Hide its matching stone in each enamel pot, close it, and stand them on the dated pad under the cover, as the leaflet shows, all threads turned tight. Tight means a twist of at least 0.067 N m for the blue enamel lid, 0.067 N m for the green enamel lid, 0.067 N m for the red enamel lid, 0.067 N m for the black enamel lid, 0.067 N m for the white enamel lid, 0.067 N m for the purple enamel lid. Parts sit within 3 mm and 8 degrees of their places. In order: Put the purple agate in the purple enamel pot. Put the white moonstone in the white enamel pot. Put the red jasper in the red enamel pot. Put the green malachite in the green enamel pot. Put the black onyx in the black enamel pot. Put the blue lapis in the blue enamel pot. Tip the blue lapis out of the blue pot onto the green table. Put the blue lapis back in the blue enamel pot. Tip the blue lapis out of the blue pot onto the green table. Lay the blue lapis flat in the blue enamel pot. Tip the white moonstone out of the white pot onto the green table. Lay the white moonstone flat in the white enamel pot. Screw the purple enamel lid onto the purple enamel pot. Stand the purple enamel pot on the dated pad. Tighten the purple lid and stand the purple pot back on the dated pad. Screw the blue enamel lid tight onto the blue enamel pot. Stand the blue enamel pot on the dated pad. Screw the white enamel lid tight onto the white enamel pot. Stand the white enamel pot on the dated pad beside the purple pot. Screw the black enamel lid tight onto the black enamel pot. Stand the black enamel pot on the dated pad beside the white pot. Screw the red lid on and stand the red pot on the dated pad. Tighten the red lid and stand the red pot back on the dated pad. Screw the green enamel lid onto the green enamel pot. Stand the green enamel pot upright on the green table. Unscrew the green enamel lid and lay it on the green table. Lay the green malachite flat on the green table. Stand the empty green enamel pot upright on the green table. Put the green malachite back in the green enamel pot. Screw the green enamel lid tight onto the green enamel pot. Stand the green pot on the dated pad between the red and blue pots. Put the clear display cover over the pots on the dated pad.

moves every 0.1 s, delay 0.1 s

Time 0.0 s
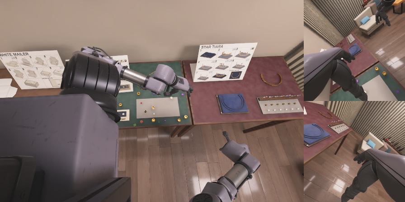C567 R611706263500600500600500505096t515488623i526605624m505606625r484606622l460602603e536612214 L538680336500600500400500495096t515512623i526395624m505394625r484394622l460398603e434621349 E587567

hold
Rm500498500
Rm500481499r501490501l500498501
Rm500456485r504458494l505476507
Rm500446462r505437467l511447495
Ri500499500m500460457r503451447l512441467
Rm500484470r501479455l507464454
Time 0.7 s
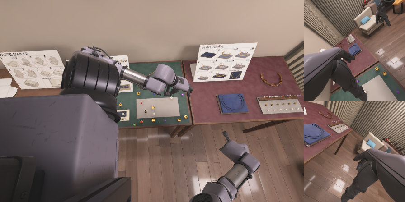C567 R611706263500600500600500505080t515488623i526605624m505560608r488560612l467573609e536612214 L538680336500600500400500495096t515512623i526395624m505394625r484394622l460398603e434621349 E587567

Rm500496488l501491467
Ri500501500m500499494r500500493l499502486
Ri500499501m500500496l500501494
R504503492500501499500t500503501i499492501m500500497 L501500491495498500500
R510508479501503497500t500507501i499488501 L503500477486494499500
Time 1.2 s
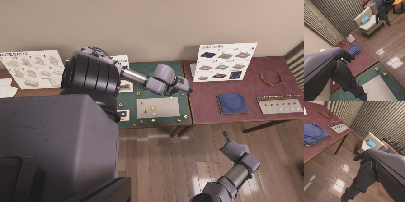C567 R611706263500600500600500505071t515488623i526605625m505543576r489540566l473538561e536612214 L538680336500600500400500495096t515512623i526395624m505394625r484394622l460398603e434621349 E587567

R514512468501505495500t500510501i499488500e492521484 L505498464478491499500
R514513464501505494500t500511500i499490495e488526482 L506496459475491499500
R513514462501505494500t500510498i499490491e491521481 L507492456473491500500
R515514457501506493500t500510493i499491487 L509488451470490500500
R515514453501506492500t500510489i499491489 L510484450469491500500
